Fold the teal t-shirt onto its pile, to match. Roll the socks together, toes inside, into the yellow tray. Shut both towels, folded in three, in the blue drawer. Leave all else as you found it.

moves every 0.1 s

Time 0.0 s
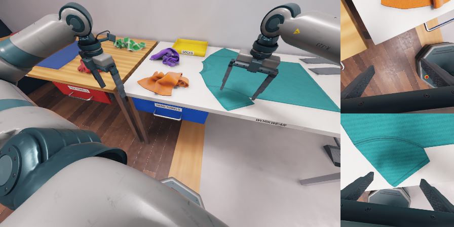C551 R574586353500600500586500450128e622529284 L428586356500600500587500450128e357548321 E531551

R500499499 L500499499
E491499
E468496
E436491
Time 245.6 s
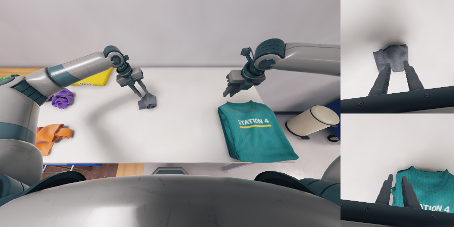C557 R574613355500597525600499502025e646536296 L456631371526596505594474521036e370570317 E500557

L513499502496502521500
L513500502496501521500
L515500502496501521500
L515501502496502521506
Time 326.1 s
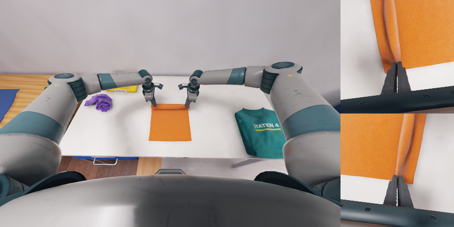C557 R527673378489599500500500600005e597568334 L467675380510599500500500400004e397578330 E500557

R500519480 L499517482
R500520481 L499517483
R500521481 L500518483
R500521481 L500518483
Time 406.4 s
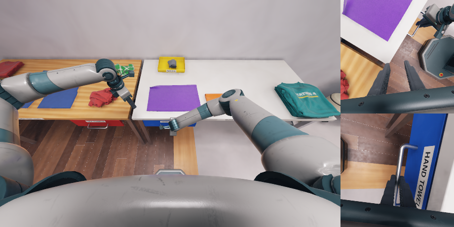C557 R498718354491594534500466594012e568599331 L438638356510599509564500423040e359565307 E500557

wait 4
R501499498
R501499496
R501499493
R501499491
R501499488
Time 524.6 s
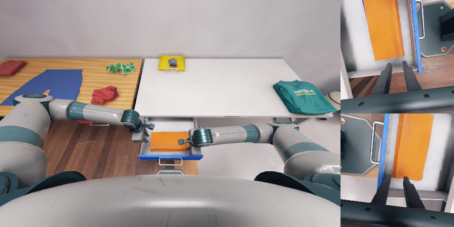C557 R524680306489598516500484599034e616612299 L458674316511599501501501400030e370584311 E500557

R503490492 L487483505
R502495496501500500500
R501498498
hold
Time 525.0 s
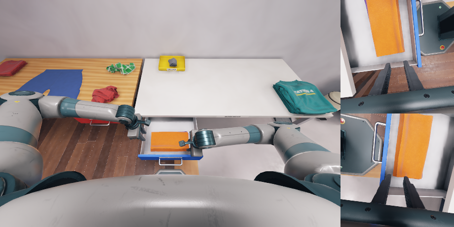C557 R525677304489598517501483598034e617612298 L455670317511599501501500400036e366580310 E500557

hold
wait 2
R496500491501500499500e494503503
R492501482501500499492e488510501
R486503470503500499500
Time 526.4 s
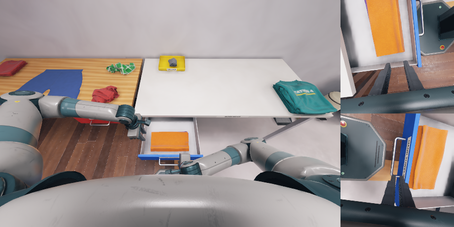C557 R511686279492596527501473596010e596634287 L455670317510599501501500400036e367580310 E500557

R480531475504500500500
R480537478504500500500
R481541482504500500490
R483543487
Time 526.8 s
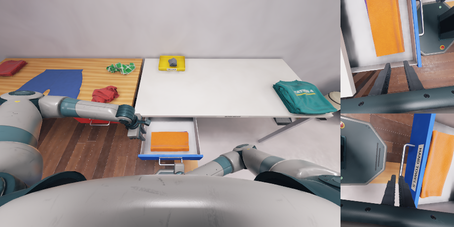C557 R504697272492595532501468595008e588640281 L455670317510599501501500400036e367580310 E500557

R485543494503500501500e487509489
R488542503e490504496
R491541510501500501500e493501501
R494535514
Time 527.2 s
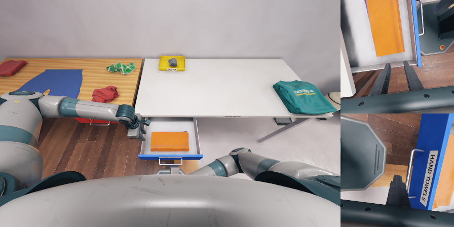C557 R500712272492594534501466594000e584642278 L455670317510599501501500400036e367580310 E500557

R497528514
R499517510
hold
hold
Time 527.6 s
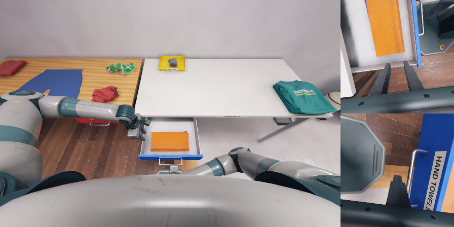C557 R499719276492594534502466594000e584642278 L455670317510599501501500400036e367580310 E500557

hold
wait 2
R500499501
R500499504
R500499507
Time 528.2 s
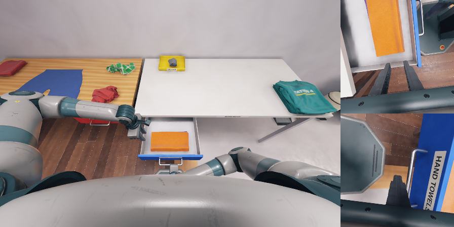C557 R499719276492594534502466594000e584642279 L455670317510599501501500400036e367580310 E500557

R500500509
R501500509
R501500510
R501499510
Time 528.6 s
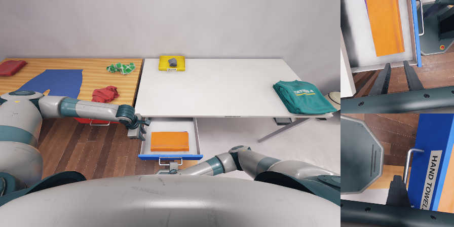C557 R499719279492594534502466594000e584641280 L455670317510599501501500400036e367580310 E500557

R501499511
R501499514
R500499520
R500499526
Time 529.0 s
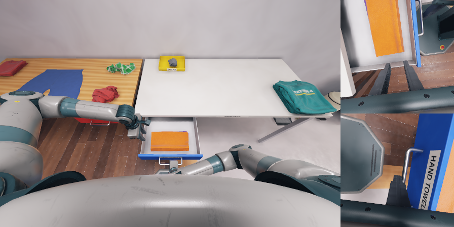C557 R499719282491594532501468595000e585641283 L455670318510599501501501400036e367580311 E500557

R500499531e500493516
R500499532e500492517
R500499534e500491517
R500499535e500491516
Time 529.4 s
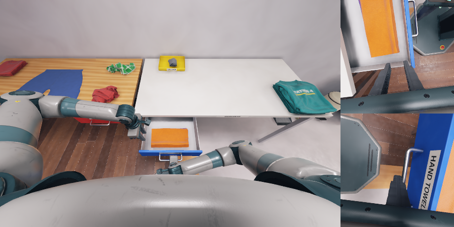C557 R499719289491594532501468595000e585638287 L455670318510599501501500400036e367580311 E500557

R500499537e500491516
R500499538e500491516
R500499540e500491517
R500499540e499490516
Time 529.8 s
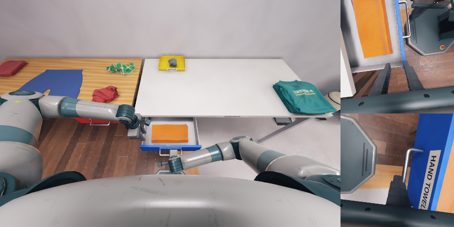C557 R499719298491594532501468595000e585636292 L455670318510599501501500400036e367580311 E500557

R500499540e499490516
R500499540e498490516
R500499540
R500499540
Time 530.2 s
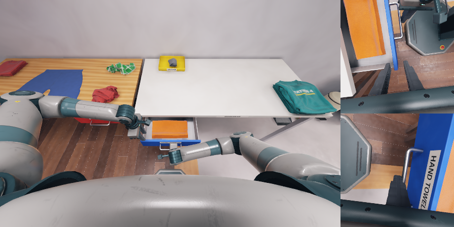C557 R498719308491594532501468595000e585633297 L455670318510599501501500400036e367580311 E500557

R500499540
R500499540
R500499540
R500499539
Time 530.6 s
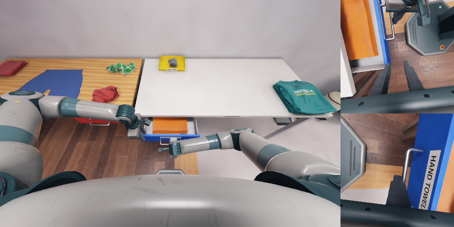C557 R498719318491594532501468595000e585630301 L455670318510599501501500400036e367580311 E500557

R500499539
R500499539
R500499540e494490516
R500499540e493489516
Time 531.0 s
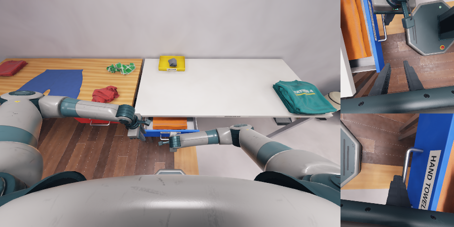C557 R498719328491594532501468595000e584627304 L455670318510599501501501400036e367580311 E500557

R500499540
R500499538
R500499537
R500499534
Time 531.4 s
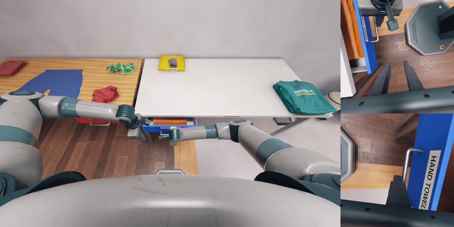C557 R498720338491594532501468595000e582624308 L455670318510599501501501400036e367580311 E500557

R500499533
R500498531
R500498528
R500498525
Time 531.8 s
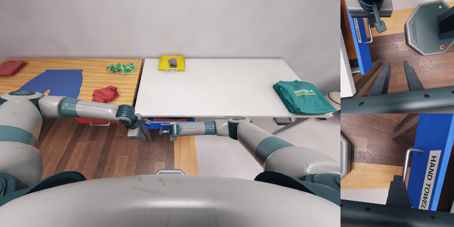C557 R498720346491594532501468595000e581622311 L455670318510599501501500400036e367580311 E500557

R499498522
R499498520
R499498517
R499498514
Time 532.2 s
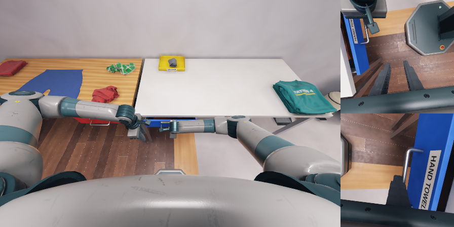C557 R498720350492594532501468595000e580621312 L455670317510599501501500400036e367580311 E500557

hold
hold
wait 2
R499498509
R499498510
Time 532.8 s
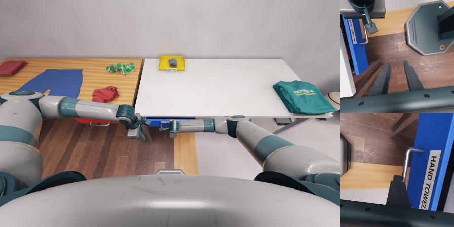C557 R498720351492594532501468595000e579621312 L455670317510599501501500400036e367580311 E500557

R499498512
R499498512
R499498512
R499498512
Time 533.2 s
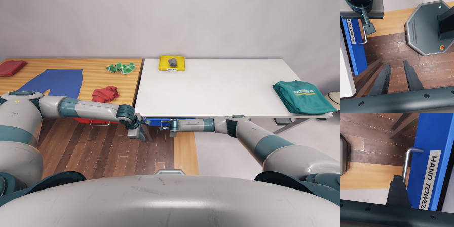C557 R498720352492594532501468595000e579621313 L455670317510599501501500400036e367580310 E500557

R499498512
R499498513
R499498513
R499498513
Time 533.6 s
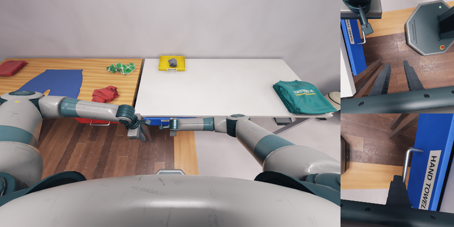C557 R498720354492594532501468595000e579621313 L455670317510599501501500400036e367580311 E500557

R499498512
R499498512
R499498512
R499498512
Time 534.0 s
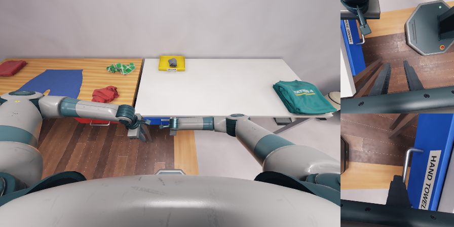C557 R498720355492594532501468595000e578620314 L455670317510599501501500400036e367580311 E500557

R499498512
R499498512
R499498513
R499498513
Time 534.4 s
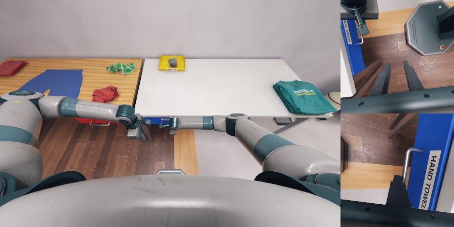C557 R498720357492594532501468595000e578620314 L455670317510599501501500400036e367580311 E500557

R499498512
R499498512
R499498512
R499498513
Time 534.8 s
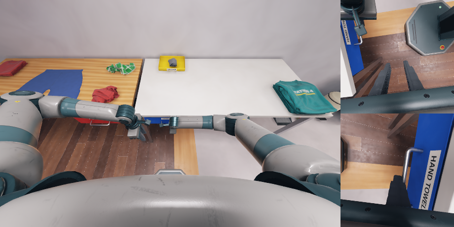C557 R498720358492594532501468595000e577620314 L455670317510599501501500400036e367580310 E500557

R499498512e495496505
R499498514
R499498515
R500500500500500500500
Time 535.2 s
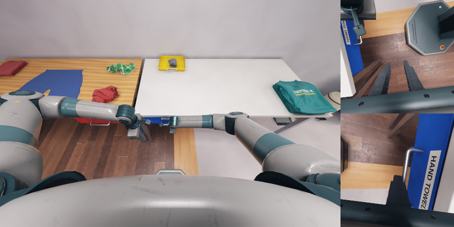C557 R498720359492595532501468595000e577619316 L455670318510599501501501400036e367580311 E500557

R500499500502501500500
R500499500502501500500
hold
R499499501
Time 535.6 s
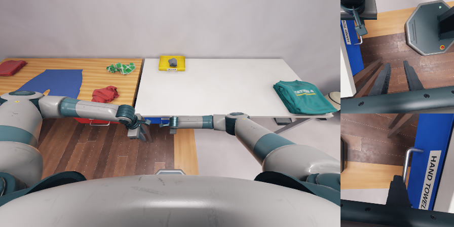C557 R498720357492594533501467595000e577619314 L455670317510599500501500400036e367580310 E500557

hold
hold
R499496494502500501500
R500492486
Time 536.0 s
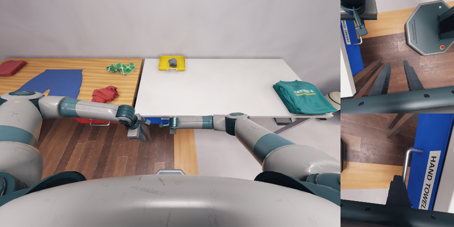C557 R498719357492594534501466594000e577619314 L455670317510599500501500400036e367580310 E500557

R504487474
R508481466500501501510
R514475462498501501500
R519470463496500501507
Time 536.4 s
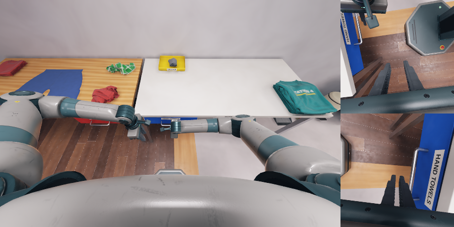C557 R501713347491594533502467594017e584620311 L455670317510599501501500400036e367580310 E500557

R523467464494499501500
R526464466493499501507
R530462469493500501500e538478501
R532460471493500501506
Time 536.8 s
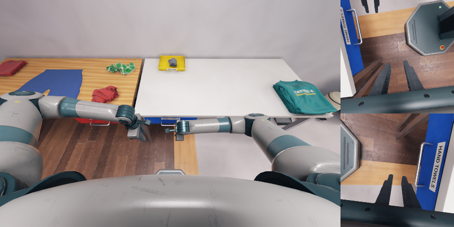C557 R509701336490596527502473596030e596615310 L455670317510599501501500400036e367580310 E500557

R534460474492499500500
R535461478492499500500
R536461482492499500500
R537463484491499500506
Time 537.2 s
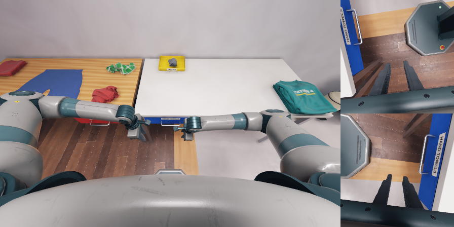C557 R521689329489598519501482598036e609606310 L455670317510599501501500400036e367580310 E500557

R537463485491499500500
R538463486491499500500
R538463486491499500500
R539463487491499500504
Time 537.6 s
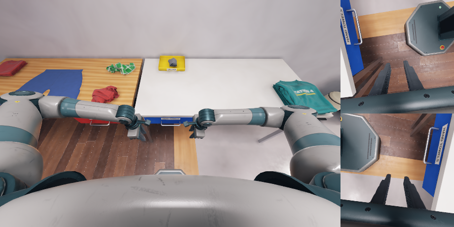C557 R533677325489599509500491600040e622596308 L455670317510599501501500400036e366580310 E500557

R534468488492499500500
R528474490494499500500
R518483493
R509491495498500499500
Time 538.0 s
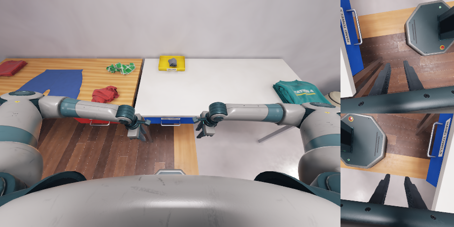C557 R542669322489599502499498600040e631587305 L455670317510599501501500400036e366580310 E500557

R504496498
hold
hold
hold
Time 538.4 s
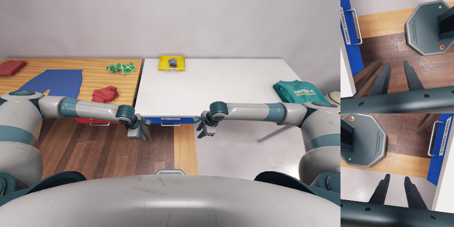C557 R542668322489599502499498600040e631586304 L455670317510599501501500400036e366580310 E500557

hold
hold
hold
hold
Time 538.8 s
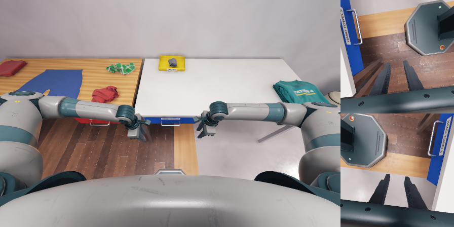C557 R542668322489599502500498600040e631586304 L455670317510599501501500400036e366580310 E500557

hold
hold
hold
hold
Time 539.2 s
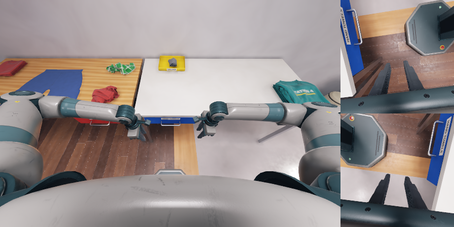C557 R542668322489599502500498600040e631586304 L455670317510599501501500400036e366580310 E500557

done
